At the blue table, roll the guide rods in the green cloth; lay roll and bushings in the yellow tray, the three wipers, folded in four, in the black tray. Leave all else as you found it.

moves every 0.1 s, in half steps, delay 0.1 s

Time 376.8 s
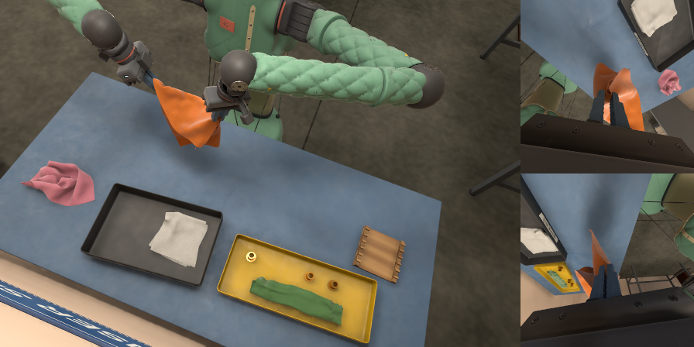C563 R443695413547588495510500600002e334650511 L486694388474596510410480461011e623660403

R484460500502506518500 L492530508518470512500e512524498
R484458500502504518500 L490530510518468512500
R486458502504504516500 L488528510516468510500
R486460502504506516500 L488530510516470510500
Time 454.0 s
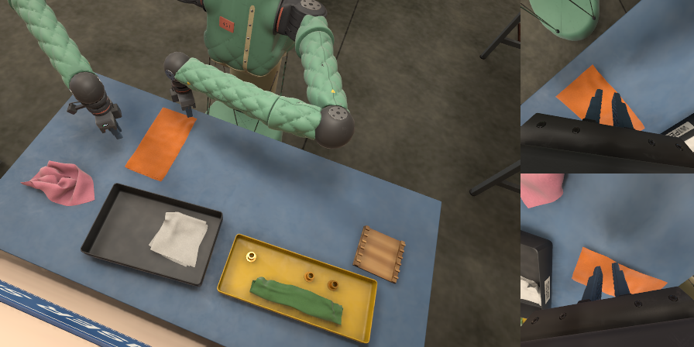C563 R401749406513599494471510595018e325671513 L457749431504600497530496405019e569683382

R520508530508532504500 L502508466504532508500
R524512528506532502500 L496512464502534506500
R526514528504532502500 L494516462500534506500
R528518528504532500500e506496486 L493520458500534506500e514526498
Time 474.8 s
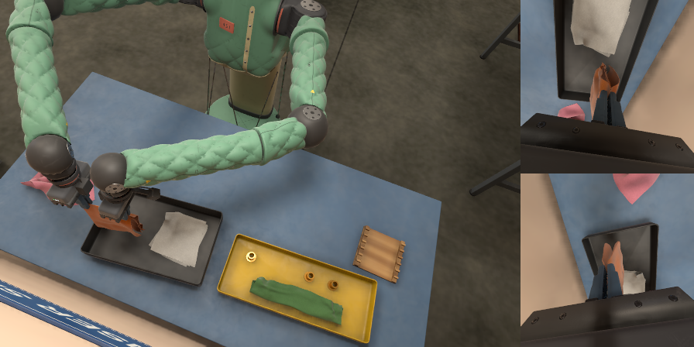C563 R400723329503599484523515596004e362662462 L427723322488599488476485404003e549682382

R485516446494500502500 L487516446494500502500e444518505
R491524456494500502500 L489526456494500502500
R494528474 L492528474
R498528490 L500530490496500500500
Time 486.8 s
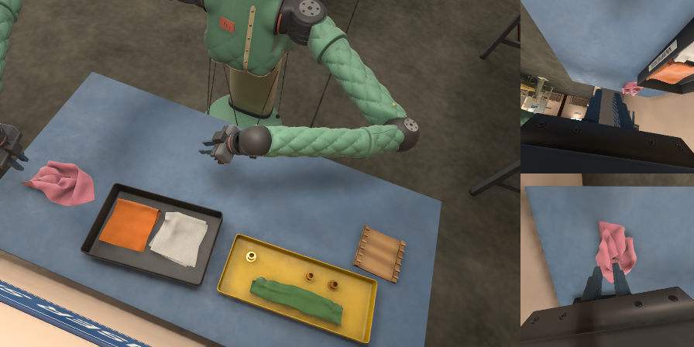C563 R343732364500600500513500599020e336667492 L474727384427564525467500406020e635714401

hold
L500498502
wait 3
R496502504500500500512
R490510504
R480522506500502500500
R472530506500504500500
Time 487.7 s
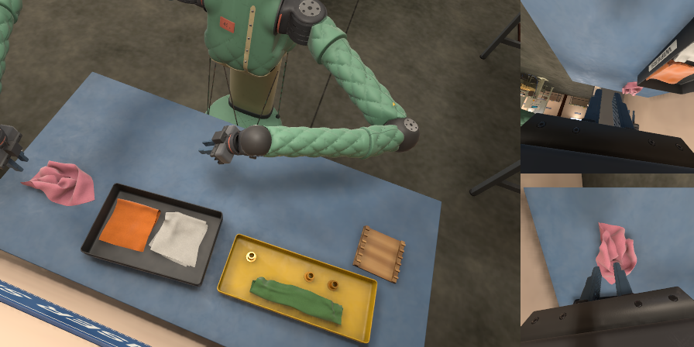C563 R341734365500600500513500599031e336668492 L474727384427564525467500406020e635714401

R468534506500506500500
R468534508
R468536508500504500500
R470536508500504500500
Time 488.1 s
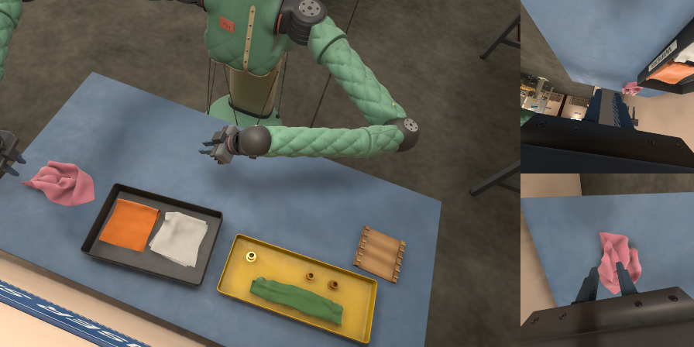C563 R335742365500600500516499599032e334672492 L474727384427564525467500406020e635714401

R470536508500504500500
R470536506498504500500
R474536506498504500500e504524480
R478538506
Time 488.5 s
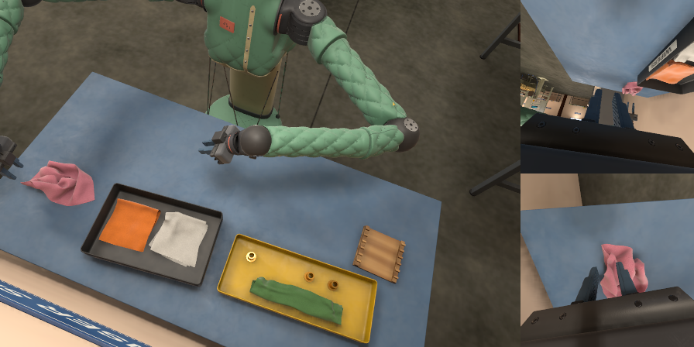C563 R328751366500600500519500598032e333676493 L474727384427564525467500406020e635714401

R484542502500502502500
R488546502
R494544502
R494540502
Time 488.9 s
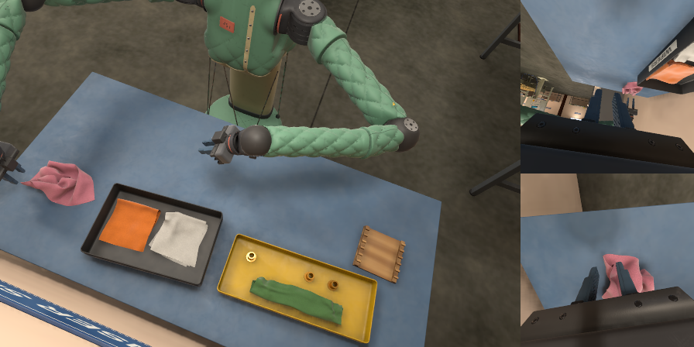C563 R324761366500600500521500598032e332680492 L474727384427564525467500406020e635714401

R496536502
R500532502
R502528502
R502524502
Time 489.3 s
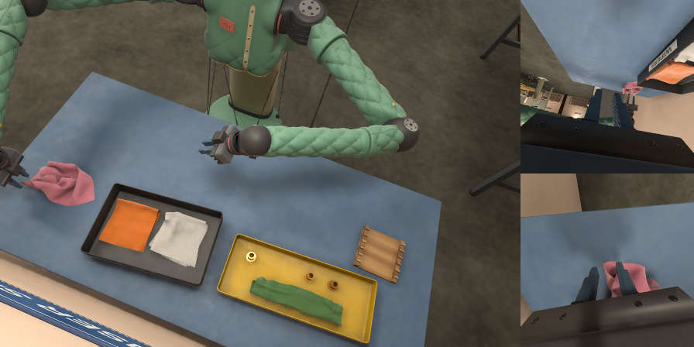C563 R324769366500600500521500598032e332684491 L474727384427564525467500406020e635714401

R502516502
R502512502
R502508502
R500502502
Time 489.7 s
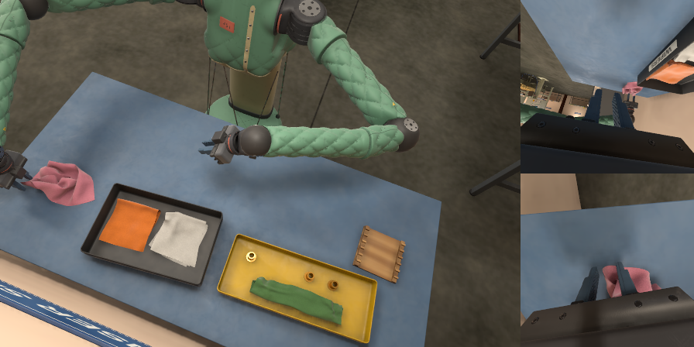C563 R324773366500600500521500598032e332686490 L474727384427564525467500406020e635714401

hold
hold
R502498504
hold
R502496502500500500468
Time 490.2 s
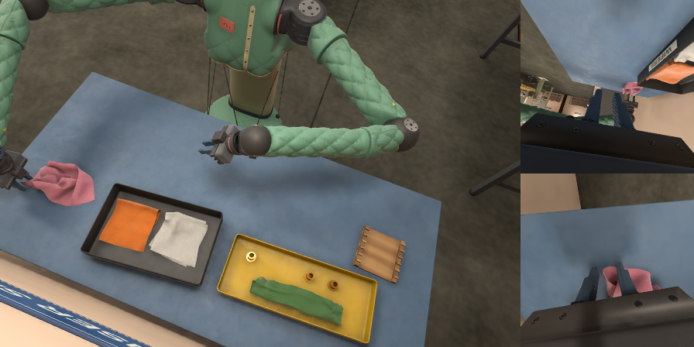C563 R324774366500600500521500598032e332687490 L474727384427564525467500406020e635714401

hold
hold
hold
hold
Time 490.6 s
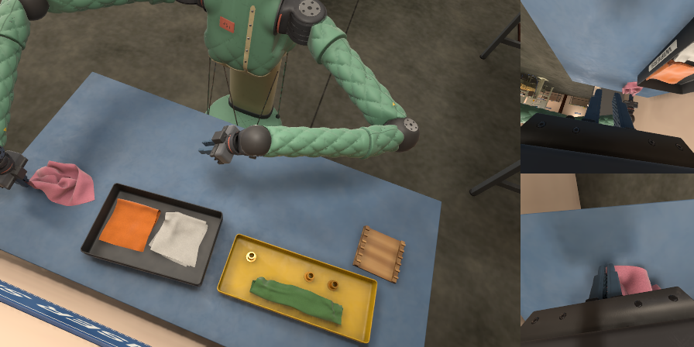C563 R324774366500600500521500598002e332687490 L474727384427564525467500406020e635714401

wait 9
R502494502
R502490502
R504482502
R506474500
